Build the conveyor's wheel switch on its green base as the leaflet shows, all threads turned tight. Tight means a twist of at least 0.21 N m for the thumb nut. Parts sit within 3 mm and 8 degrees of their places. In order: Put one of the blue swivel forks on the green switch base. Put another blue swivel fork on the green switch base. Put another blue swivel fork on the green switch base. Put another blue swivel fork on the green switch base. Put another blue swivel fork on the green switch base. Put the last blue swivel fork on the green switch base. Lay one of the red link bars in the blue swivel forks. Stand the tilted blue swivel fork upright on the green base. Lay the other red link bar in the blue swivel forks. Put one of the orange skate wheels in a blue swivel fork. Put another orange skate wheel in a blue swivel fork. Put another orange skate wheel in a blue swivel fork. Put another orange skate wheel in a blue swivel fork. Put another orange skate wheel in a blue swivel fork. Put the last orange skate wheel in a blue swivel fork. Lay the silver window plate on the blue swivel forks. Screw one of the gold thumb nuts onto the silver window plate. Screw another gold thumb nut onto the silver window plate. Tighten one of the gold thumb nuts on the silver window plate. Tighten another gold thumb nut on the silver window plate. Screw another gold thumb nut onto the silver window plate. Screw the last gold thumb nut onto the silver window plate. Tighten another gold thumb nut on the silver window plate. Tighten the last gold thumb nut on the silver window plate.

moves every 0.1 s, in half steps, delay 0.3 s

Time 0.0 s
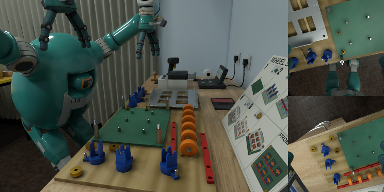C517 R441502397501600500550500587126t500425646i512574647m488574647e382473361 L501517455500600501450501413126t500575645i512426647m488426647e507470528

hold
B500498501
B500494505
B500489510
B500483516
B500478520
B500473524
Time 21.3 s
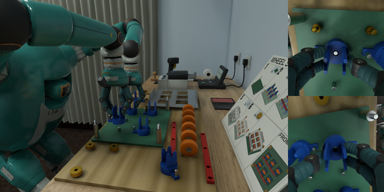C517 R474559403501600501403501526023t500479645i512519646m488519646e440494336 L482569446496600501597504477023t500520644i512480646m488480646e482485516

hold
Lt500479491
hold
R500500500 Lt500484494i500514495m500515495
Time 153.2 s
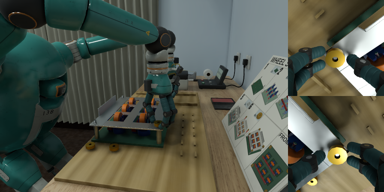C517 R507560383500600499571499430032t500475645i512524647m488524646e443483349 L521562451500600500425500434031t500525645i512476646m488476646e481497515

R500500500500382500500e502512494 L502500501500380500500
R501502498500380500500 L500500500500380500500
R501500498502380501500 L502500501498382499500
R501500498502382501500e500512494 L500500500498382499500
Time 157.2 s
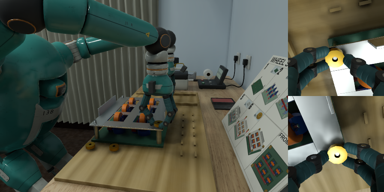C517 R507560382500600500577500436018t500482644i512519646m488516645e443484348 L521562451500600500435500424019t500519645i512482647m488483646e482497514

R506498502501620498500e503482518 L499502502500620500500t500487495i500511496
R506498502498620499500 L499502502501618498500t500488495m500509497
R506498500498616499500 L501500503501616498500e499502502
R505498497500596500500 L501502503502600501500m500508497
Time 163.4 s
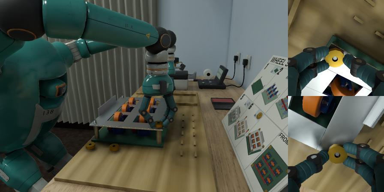C517 R507560382500600500598500521018t500482645i512518646m488517645e443488346 L521562451500600500517500401019t500519645i512482647m488483646e481495514

R505500504498620499500 L497500501500620500500t500482492i500516494m500513495e502506501
R505500504498620499500 L499500502502620501500t500480491i500518493m500514495
R504500501498620499500e501482517 L499500502503618499500m500515495
R504500499498620499500 L499500502500620500500t500480491
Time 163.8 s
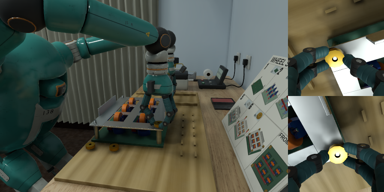C517 R507560382500600500570500429018t500482645i512518646m488517646e443484349 L521562451500600499426500433019t500518645i512482646m488483646e482498515

R504500499498618499500e501482517 L499500502500620500500t500485494i500513495m500511496
R504500499499616497500 L501500503500616500500
R503500497499598497500 L501500503500596500500t500486495m500510497
R503500497500574500500e500488513 L500500500500572500500e500498500
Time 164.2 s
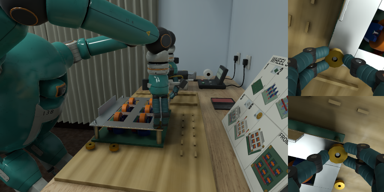C517 R507560383499600499489499401018t500483645i512519646m488518646e444480352 L521562451500600500401500516018t500518645i512482646m488483646e482500515

R501500498500542500500 L500500500503542499500
R501500498
L500500500500502500500
hold
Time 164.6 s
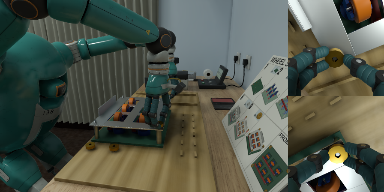C517 R508560383499600500431500428018t500483645i512519646m488518646e443478355 L521562451500600500431500572019t500519645i512482646m488483646e482500515

Rt500516493i500488496m500489496 Lt500490496i500509497m500507498
Rt500506498i500496499m500496499 Lt500497499i500503499m500502499
R501498498500498500500t500499500i500501500m500501500 L500500500500498500500t500501500i500499500m500499500
R501498498500494500500t500498500i500502500m500502500 L500500500500492500500t500502500i500498500m500498500
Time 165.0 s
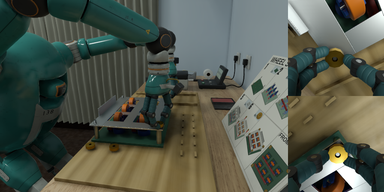C517 R507560383500600500429500429019t500482645i512519646m488518646e443478355 L521562451500600500433500574019t500519645i512482647m488482646e482500515

R501500498500482500500t500497500i500503500m500503500 L500500500500482500500t500503500i500497500m500497500
R500500500500448500500t500497500i500504500m500504500 L500500500500448500500t500504500i500496500m500496500
R500500500502414501500i500503500e502514488 L499500497499414502500
R497500501502392501500i500501500m500501500 L499500497499394502500m500497500
R497500501502384501500t500498500e500516485 L501500498500384500500t500501500
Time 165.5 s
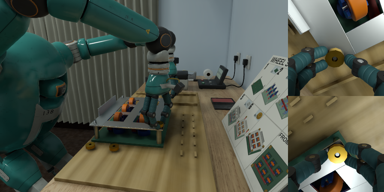C517 R508560383500600500438500422025t500479645i512521646m488521646e443479354 L521562452500600500425500566025t500522645i512478647m488480646e482500515

R497500501500382500500t500498500i500501500m500501500 L500500500498382499500t500501500
R500500500500380500500t500498500 L501500498498382499500m500499500
R498500499502380501500e500516487 L501500498500380500500e499488497
R499500497502382501500t500499500 L501500498499380502500
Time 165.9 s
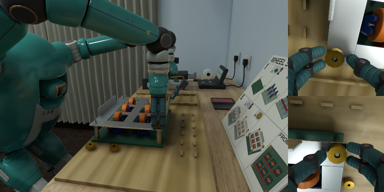C517 R507560383500600500513500401029t500477645i512524646m488523646e444482350 L521562451500600500400500491031t500525645i512476647m488476646e482499515

R498500499502382501500e499514489 L500500500497382501500
R500502500502382501500 L502500501500382500500
R500500500503380499500e500514492 L503498499500380500500e499484496
R501500498503380499500 L503500499500380500500
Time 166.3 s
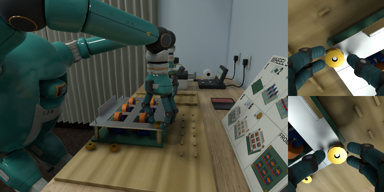C517 R507560383500600499579500439032t500475645i512524646m488524646e443485348 L521562451500600500436500424032t500525645i512476647m488476646e482497514

R501498498501382498500 L502500501500382500500
R501500498500382500500e502514494 L502500501497382501500
R502500501500382500500 L502500501497380501500
R502502501500380500500e504512499 L501500503500380500500
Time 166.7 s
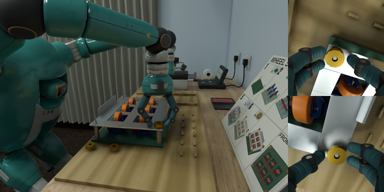C517 R507560382501600500594499534032t500475645i512524646m488524646e443489345 L521562451500600500530500405032t500525645i512476647m488476646e481495513

R501502498500380500500 L499500502500382500500e498484493
R500500500502382501500 L499500502500382500500
R502500501502382501500 L500498500497380501500
R502500501500380500500e503512499 L500500500497380501500
